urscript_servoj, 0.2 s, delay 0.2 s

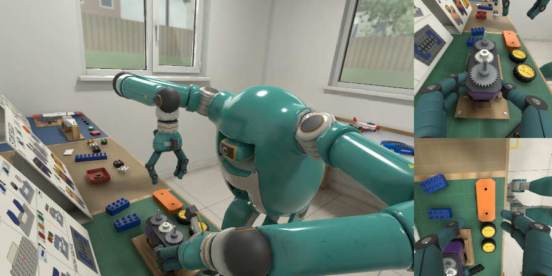R joints 118 55 -74 125 101 -88 -84, 373 -62 910, 0 0 -100, -100 0 0, 63, tips 0 -41 146, 12 39 147, -12 40 147. L joints 74 83 -59 106 -41 48 -166, 476 155 856, 0 -82 -58, -100 1 -1, 45, tips 0 32 145, 12 -31 146, -12 -30 146. Torso joints 389. Base. Camera 710 515 1255, -61 -73 -31, -78 63 6
servoj([2.0531, 0.9543, -1.2941, 2.1771, 1.7551, -1.5291, -1.4605]) # right
rq_move(128) # right
set_thumb([0.000, -0.041, 0.146]) # right
set_index([0.012, 0.039, 0.147]) # right
set_middle([-0.012, 0.040, 0.147]) # right
servoj([1.2893, 1.4499, -1.0382, 1.8541, -0.7202, 0.8409, -2.8981]) # left
rq_move(163) # left
set_thumb([0.000, 0.032, 0.145]) # left
set_index([0.012, -0.031, 0.146]) # left
set_middle([-0.012, -0.030, 0.146]) # left
set_torso([0.389])
set_base([0.000, 0.000, 0.0000])

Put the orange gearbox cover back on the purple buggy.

servoj([1.9616, 0.9729, -1.3714, 2.2438, 1.6262, -1.4618, -1.4380]) # right
rq_move(127) # right
set_middle([-0.012, 0.039, 0.147]) # right
servoj([1.2892, 1.4483, -1.0418, 1.8533, -0.7255, 0.8390, -2.8960]) # left
rq_move(194) # left
set_thumb([0.000, -0.001, 0.133]) # left
set_index([0.012, -0.006, 0.138]) # left
set_middle([-0.012, -0.005, 0.138]) # left
set_torso([0.388])
set_base([0.000, 0.000, -0.0001])
